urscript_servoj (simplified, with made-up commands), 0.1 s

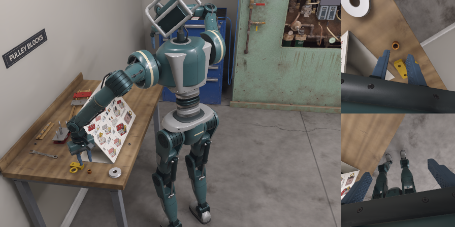R joints 114 38 -91 108 -68 97 -108, 396 -129 349, 0 0 -100, 0 -100 0, 110. L joints 65 142 -115 110 -82 46 -43, -9 588 85, 0 0 -100, 6 100 0, 33. Torso joints 494. Base. Camera -1119 850 1042, 69 -46 -56, -58 -81 -4
right: servoj([1.9874, 0.6627, -1.5841, 1.8886, -1.1807, 1.6962, -1.8927])
right: rq_move(0)
left: servoj([1.1328, 2.4736, -2.0073, 1.9174, -1.4242, 0.7997, -0.7559])
left: rq_move(179)
set_torso([0.494])
set_base([0.000, 0.000, 0.0000])

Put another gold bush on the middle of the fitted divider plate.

right: servoj([1.9861, 0.6658, -1.5846, 1.8918, -1.1823, 1.6941, -1.8933])
left: servoj([1.0722, 2.3716, -2.1066, 1.9028, -1.4173, 0.6322, -0.7073])
set_torso([0.495])
set_base([0.000, 0.000, 0.0002])
